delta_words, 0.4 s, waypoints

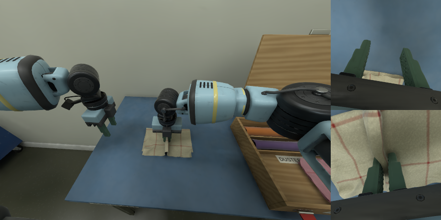R 7 426 281, 0 100 0, 100 0 -4, 9. L -221 349 281, 0 100 -1, 8 1 100, 46. Base. Head 5 42. Camera 449, 0 67 74, 100 0 0

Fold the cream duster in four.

R right 2 up 30 tipaway 0 close 4 L right 0 tipaway 0 B500500500 E500500
